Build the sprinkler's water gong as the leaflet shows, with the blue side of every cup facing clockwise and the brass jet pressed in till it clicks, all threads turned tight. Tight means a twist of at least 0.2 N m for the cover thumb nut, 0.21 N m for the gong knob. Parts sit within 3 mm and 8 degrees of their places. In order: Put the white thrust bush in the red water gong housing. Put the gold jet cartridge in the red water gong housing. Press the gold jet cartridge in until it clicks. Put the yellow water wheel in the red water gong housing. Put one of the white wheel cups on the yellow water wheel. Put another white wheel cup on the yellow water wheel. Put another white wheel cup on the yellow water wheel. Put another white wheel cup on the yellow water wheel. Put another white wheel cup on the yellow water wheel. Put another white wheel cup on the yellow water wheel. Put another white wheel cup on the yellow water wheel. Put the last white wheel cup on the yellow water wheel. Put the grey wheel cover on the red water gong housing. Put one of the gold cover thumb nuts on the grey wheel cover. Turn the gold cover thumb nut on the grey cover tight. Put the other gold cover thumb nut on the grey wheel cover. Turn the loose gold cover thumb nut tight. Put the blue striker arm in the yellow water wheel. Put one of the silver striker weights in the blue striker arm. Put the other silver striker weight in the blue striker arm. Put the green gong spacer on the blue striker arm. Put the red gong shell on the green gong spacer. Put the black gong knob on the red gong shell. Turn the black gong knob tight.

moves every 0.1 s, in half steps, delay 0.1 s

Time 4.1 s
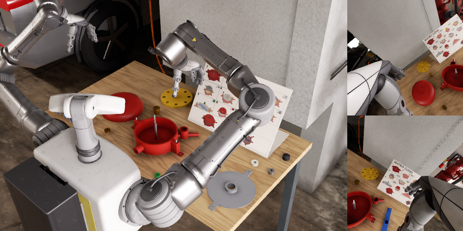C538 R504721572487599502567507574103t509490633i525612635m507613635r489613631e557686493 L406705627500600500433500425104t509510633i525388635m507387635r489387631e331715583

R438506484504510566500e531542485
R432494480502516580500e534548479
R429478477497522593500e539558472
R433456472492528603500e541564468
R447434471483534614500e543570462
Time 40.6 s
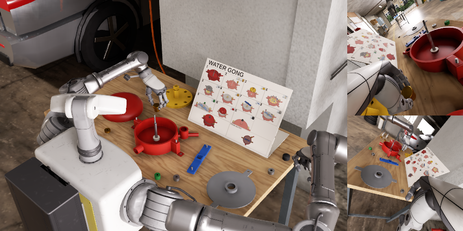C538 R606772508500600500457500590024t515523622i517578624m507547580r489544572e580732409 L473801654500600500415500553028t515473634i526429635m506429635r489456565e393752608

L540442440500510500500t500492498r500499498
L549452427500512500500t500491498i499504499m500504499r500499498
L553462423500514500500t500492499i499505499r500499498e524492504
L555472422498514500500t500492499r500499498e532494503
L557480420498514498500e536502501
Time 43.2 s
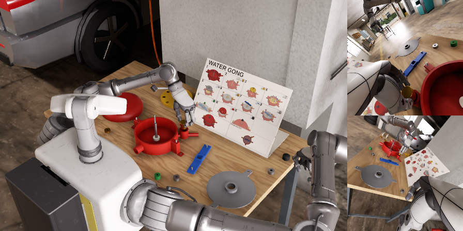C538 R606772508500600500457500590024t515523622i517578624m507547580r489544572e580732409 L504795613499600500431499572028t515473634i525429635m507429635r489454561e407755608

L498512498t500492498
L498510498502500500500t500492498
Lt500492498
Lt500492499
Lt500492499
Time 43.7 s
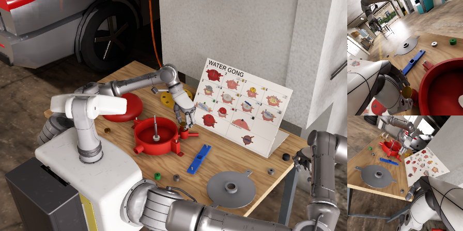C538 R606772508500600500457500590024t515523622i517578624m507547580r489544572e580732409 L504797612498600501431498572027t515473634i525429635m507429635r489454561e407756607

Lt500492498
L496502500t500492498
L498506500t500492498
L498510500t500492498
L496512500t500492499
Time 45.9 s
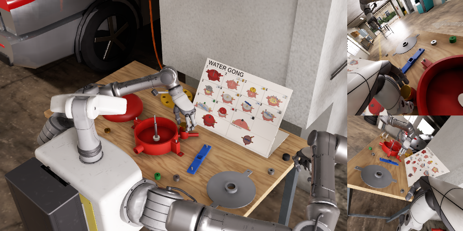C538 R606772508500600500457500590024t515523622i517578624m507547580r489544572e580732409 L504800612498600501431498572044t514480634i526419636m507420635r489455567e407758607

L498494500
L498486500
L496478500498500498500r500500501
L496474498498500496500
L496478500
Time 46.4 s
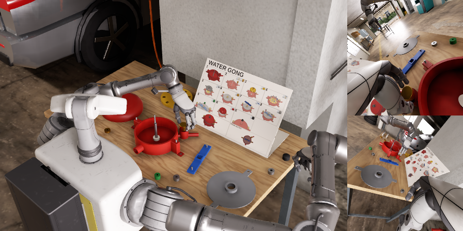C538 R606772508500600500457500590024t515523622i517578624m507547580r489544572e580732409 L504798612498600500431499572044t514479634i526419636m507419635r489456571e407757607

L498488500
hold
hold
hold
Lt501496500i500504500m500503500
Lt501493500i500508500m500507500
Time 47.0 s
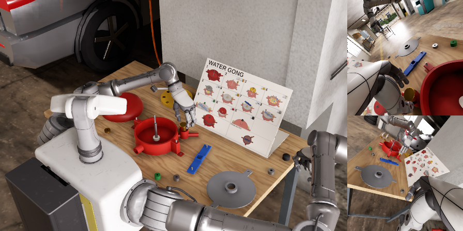C538 R606772508500600500457500590024t515523622i517578624m507547580r489544572e580732409 L504795613500600500431500572044t514479634i526419636m507419635r489456571e407756607

Lt502490500i500510500m500510500
Lt502489500i500511500m500511500
Lt502490500i500506500m500511500
Lt500497500i500506500m500505500
Lt500497500i500505499m500500499
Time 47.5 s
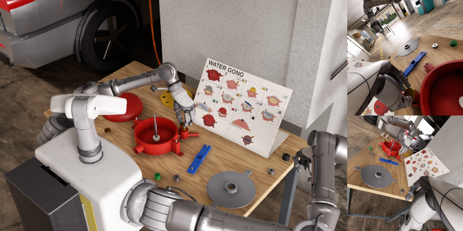C538 R606772508500600500457500590024t515523622i517578624m507547580r489544572e580732409 L504795613500600500431500572017t516466634i526433636m507433636r489456571e407756607

Lt500498499i499503499m500502499r500500499
Lt501493498i499504499m500505499r500500497
Lt500493498i499504499m500506499r500500497
Lt500495498r500500497
L496500500t500498499r500500497
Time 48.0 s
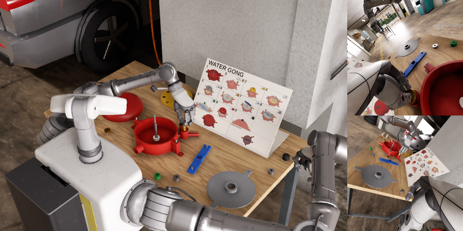C538 R606772507500600500457499590024t515523622i517578624m507547580r489544572e580732409 L504795612500600500431500572005t517459633i525439635m507437635r489456569e407756607

Lt499499500m500501499r500500497
Lt499500500r500500497
Lt499500500r500499497
Lt499500500r500499497
L498504500t499500500r500499497
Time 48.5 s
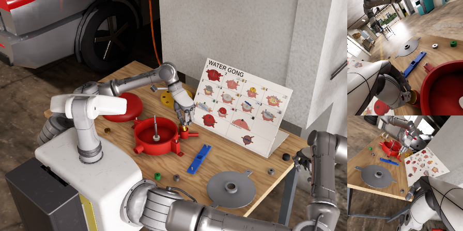C538 R606772507500600500457499590024t515523622i517578624m507547580r489544572e580732409 L504795612500600500431500572002t517457632i525440634m507438634r489456564e407756607

L498510500t499500500
L496516500t499500500r500499498
L496520502t499500500m500501500r500499499
L496526502t499500500r500499501
L496534502t499499500m500502500r500500501
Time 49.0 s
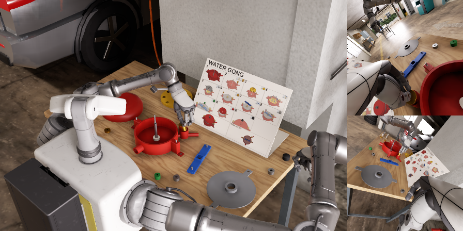C538 R606772507500600501457499590024t515523622i517578624m507547580r489544572e580732409 L504795612500600500431500572001t517457632i525441634m507439634r489454560e407756607

L496540504t499498500
L496546504t499498500r500500499
L496550502
hold
hold
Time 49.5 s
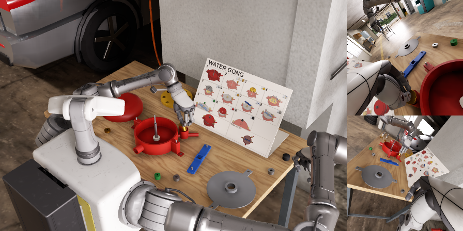C538 R605772507500600501457499590024t515523622i517578624m507547580r489544572e580732410 L504796612501600501431500572002t517457632i525441634m507438634r489454561e407757607

L496554502
L496558502
hold
Lt499500501m500501500r500500501
R501502506 L501504506500500500500
hold
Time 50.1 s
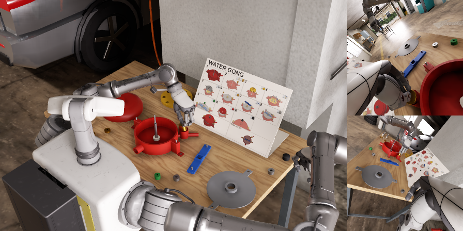C538 R605772507500600501457499590024t515523622i517578624m507547580r489544572e580732410 L504796612501600502431499572002t517457631i525440634m507438634r489454561e407757607

Lt499499500m500502499r500501501
R496492496 Lt499499500i500501500
Lt499499500
L494506501t499501500i500498500m500499500r500500501
L496502502t498510501i501490501m500490501r500501504
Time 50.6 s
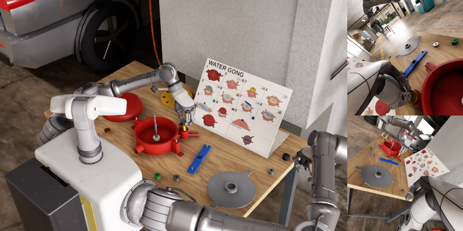C538 R606772507500600500457499590024t515523622i517578624m507547580r489544572e580732409 L505795613501600501431500572001t517457633i525440634m507440634r489455562e407756607

L496500502498500500500t496520502i502481502m500481502r500501506
L494500503494500499500t496521501i501480501m500481501r500501506
R496498498 L494496503490500499500i499487500m500488500r500501505
L494496505490500499500i499495500
L496496504492500499500r500500502
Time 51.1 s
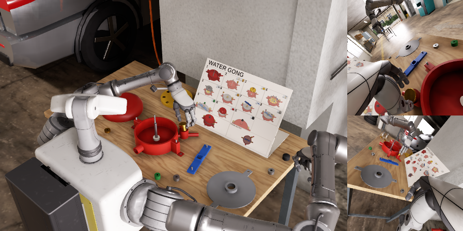C538 R606772508500600500457500590024t515523622i517578624m507547580r489544572e580732409 L504795613501600497431503572044t514479634i526419635m507419635r489456570e407757607

L494498505490500499500
L494498505490500499500
L494500505490500499500
L494498505492500499500
L494498505492500499500
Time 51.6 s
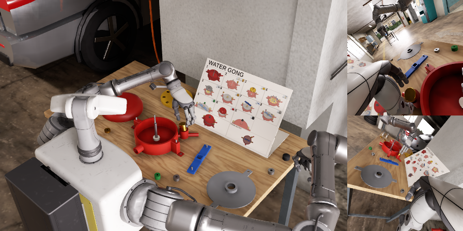C538 R606772508500600500457500590024t515523622i517578624m507547580r489544572e580732409 L503795615502599488431510571048t513481634i526418635m507418635r489456571e408757607

L496498502492500501500
hold
hold
hold
L498508498502500496500
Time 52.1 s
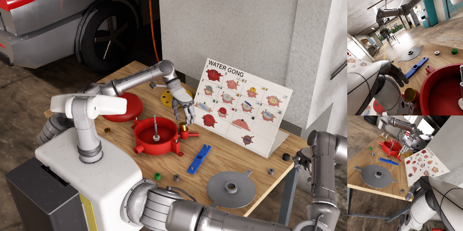C538 R606772508500600500457500590024t515523622i517578624m507547580r489544572e580732409 L503795615502598483431514571048t513481634i526418635m507418635r489456571e409757607

L498518496501500492500
L497522494499500492500
L497518494499500494500
hold
hold
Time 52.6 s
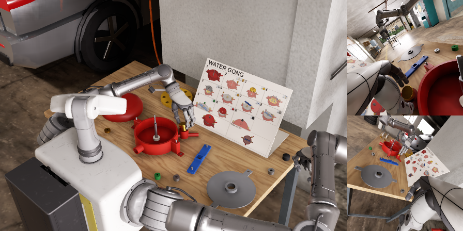C538 R606772508500600500457500590024t515523622i517578624m507547580r489544572e580732409 L503799614507598483432517571048t513481634i526418635m507418635r489456571e407761606

L498498498
hold
Lt500498500i500502500m500501500
Lt501495500i500505500m500505500
Li500505500
Lt501496500i500505500m500505500
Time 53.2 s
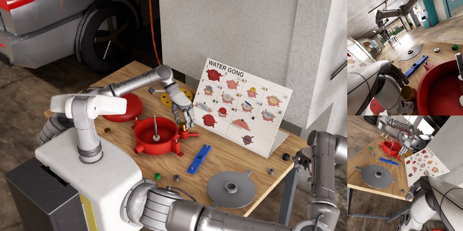C538 R606772508500600500457500590024t515523622i517578624m507547580r489544572e580732409 L503799614507598483432517571041t514478634i526421635m507421635r489456571e407761606

Lt501496500i500505500m500505500
Li500505500m500505500
Lt501497500i500505500m500505500
Lt500501500i500505500m500505500
Li500501500m500505500
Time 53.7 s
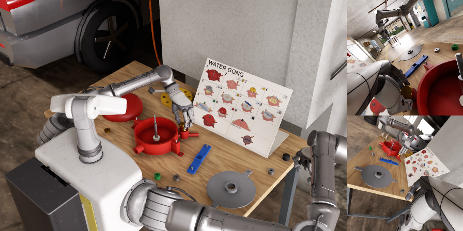C538 R606772508500600500457500590024t515523622i517578624m507547580r489544572e580732409 L503799614507598483432517571030t514474634i526428636m507428635r489456571e407761606

Lt500499500i500501500m500501500
Lt501493499i499504499m500502499r500500499
Lt501488498i499506498m500504498r500500497
Lt501490498
Lt501490498i499507498m500505498r500500497
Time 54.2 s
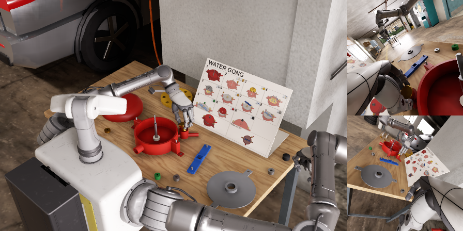C538 R606772508500600500457500590024t515523622i517578624m507547580r489544572e580732409 L503799614507598483432517571028t515474634i526429635m507430635r489456569e407761606

Lt500490498r500500497
Lt500490498r500500497
Lt500490498r500500497
Lt500490498r500499497
L498498498502500500500t500490498r500499497
L498498498504500500500t500490498r500499497
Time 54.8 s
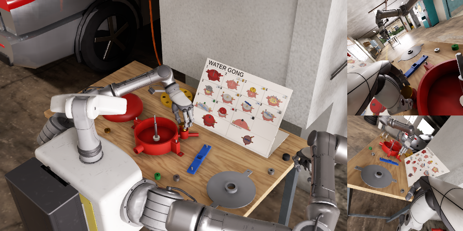C538 R606772508500600500457500590024t515523622i517578624m507547580r489544572e580732409 L504799614507598483432517571028t515474634i526429635m507430635r489456564e407761606

L498498498504500502500t500490498
L498498498504500502500t500490498r500499498
L498498496506500501500t500490498
L498498496506500501500t500490498r500499499
L498498498504500502500t500490498i499506499
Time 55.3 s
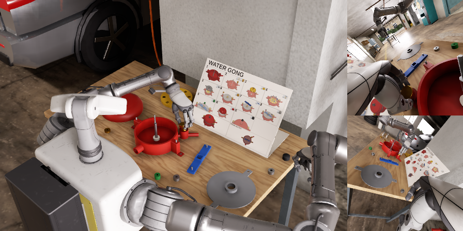C538 R606772508500600500457500590024t515523622i517578624m507547580r489544572e580732409 L504799614506599487431513572027t515474634i526430635m507431635r489454560e406761606

L498498498504500502500t500490498
L500498496504500502500t500490498
L500498496504500502500t500490498
L498498498504500502500t500490498
L498498498504500502500t500490498m500504499
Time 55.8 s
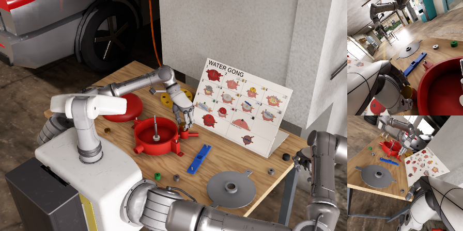C538 R606772508500600500457500590024t515523622i517578624m507547580r489544572e580732409 L504799613504600491431509572027t515474634i525430636m507431635r489454560e406760606

L498498496504500502500t500490498
L498496496506500501500t500490498
L500496498506500501500t500490498
L500498498504500502500t500490498
L498498496504500502500t499490498
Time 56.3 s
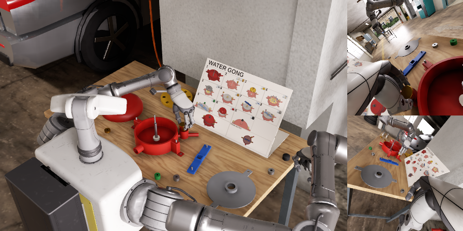C538 R606772508500600500457500590024t515523622i517578624m507547580r489544572e580732409 L504799613502600496431504572028t515474634i525430636m507431635r489454560e406759606

L498496496504500502500t499490498
L498496498504500502500t499490498
L498496498504500502500t499490498
L498490498t499490498
L498484498t499490498
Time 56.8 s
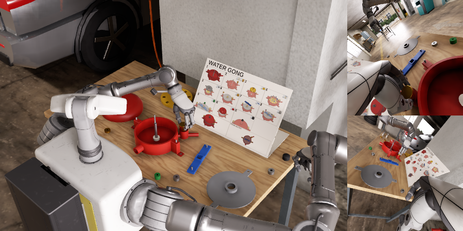C538 R606772508500600500457500590024t515523622i517578624m507547580r489544572e580732409 L504799613501600500431500572027t515474634i525430636m507431635r489454560e406758607

L498480498t499490498
L498480500t499490498
L498486500t499488497
Lt499487497i499507498m499505498
Lt499485497i499508498
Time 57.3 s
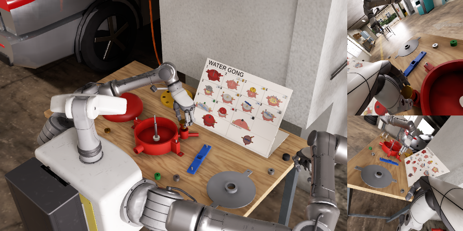C538 R606772508500600500457500590024t515523622i517578624m507547580r489544572e580732409 L504795613500600500431500572027t515474634i525430636m507431635r489454560e407757607

Lt499486497
L498498500502500502500t499486497
L500500500505500510500t499486497
L502504498508500515500t499486496
L502506498505500514500t499486496
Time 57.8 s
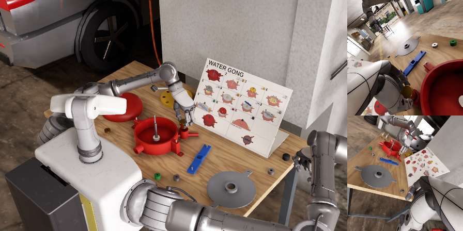C538 R606772508500600500457500590024t515523622i517578624m507547580r489544572e580732409 L504795613497600502431497572027t515473634i526429636m506431635r489454560e408756607

L500506498t499486496
L498508498t499487497
L496510498t499487497i499509497
L496506500t498487497
Lt498487497
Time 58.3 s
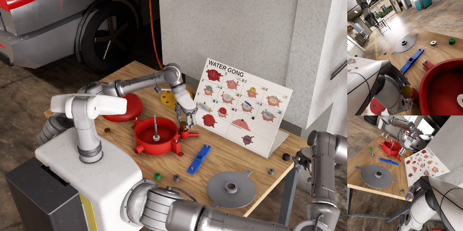C538 R606772508500600500457500590024t515523622i517578624m507547580r489544572e580732409 L504798613491600504431491572027t515473634i526429636m506431635r489454560e411756607

Lt498486497
Lt498486497
L496498498t498486497
L496488498t498487497
L496478500t498486497
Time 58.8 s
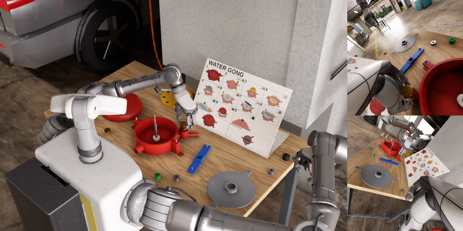C538 R606772507499600500457499590024t515523622i517578624m507547580r489544572e580732409 L504798613491600504431491572027t515473634i526430635m506431635r489454560e411756607

L498480500t498486497
Lt498486497
Lt498486497
Lt498486497
Lt498486497
L498504498t498486497
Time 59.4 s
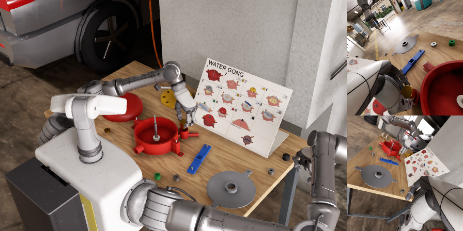C538 R606772508500600500457500590024t515523622i517578624m507547580r489544572e580732409 L504795613491600504431491572027t515473634i526430635m506431635r489454560e411754607

L498510498502500498500t498486497e502500500
L498514498t497486497
L498510500t497486497
L498506498t497486497
Lt497486496
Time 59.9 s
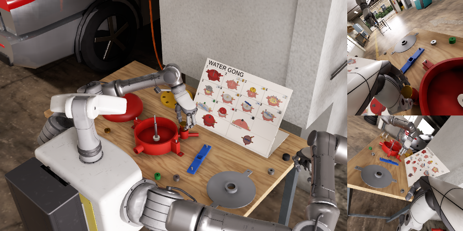C538 R606772508500600500457500590024t515523622i517578624m507547580r489544572e580732409 L505798613492600505431491572027t515473634i526430635m506431635r489454560e410755607

Lt497486496
Lt497486496
L498500500t497486497
L498504500t497486497
L498510498t497486497
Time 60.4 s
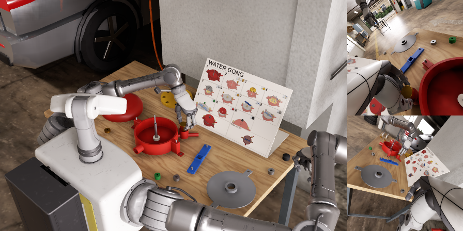C538 R606772508500600500457500590024t515523622i517578624m507547580r489544572e580732409 L505799613492600505431491572027t515473634i526430635m506431635r489454560e410755607

L498510498t497486497
L496510500t497486496
Lt497486496i499508498m501504499
Lt497486496
Lt497486496
